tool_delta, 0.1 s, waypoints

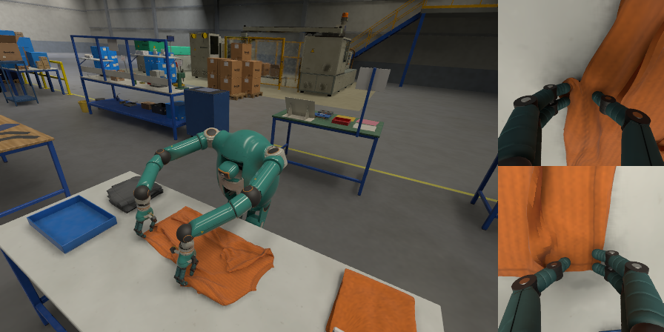R -492 890 954, -2 100 -5, -51 -5 -86, 31, tips 0 -24 145, 12 24 147, -12 24 146. L -220 889 691, -3 100 -5, 48 6 88, 32, tips 0 25 145, 12 -24 147, -12 -24 147. Base. Camera 909, 2 45 89, 100 -5 0

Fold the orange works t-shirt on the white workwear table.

R500500503499500501502t500498501i500500500m500499500 L499498502500500501499t500500500i500500500m500500500 B500500500
